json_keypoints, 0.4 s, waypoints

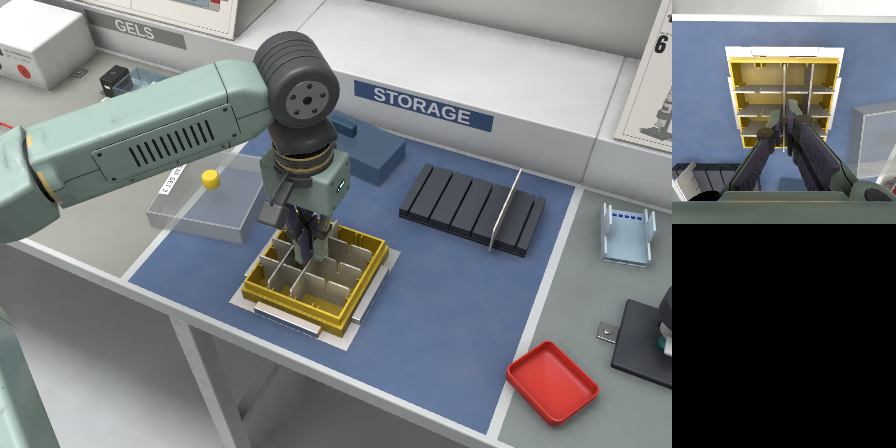R 692 -26 65, 0 0 -100, 26 97 0, 5. Base. Camera 204 -180 676, 64 16 -75, 20 -98 -4
{"arm": {"points": [691.8, -26.4, 185.4, 688.5, -38.5, 65.4, 695.0, -14.2, 65.4]}, "base": [0.0, 0.0, 0.000]}

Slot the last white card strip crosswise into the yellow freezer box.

{"arm": {"points": [691.7, -26.7, 188.6, 687.4, -42.7, 68.6, 696.2, -9.9, 68.7]}, "base": [-0.1, 0.1, 0.000]}
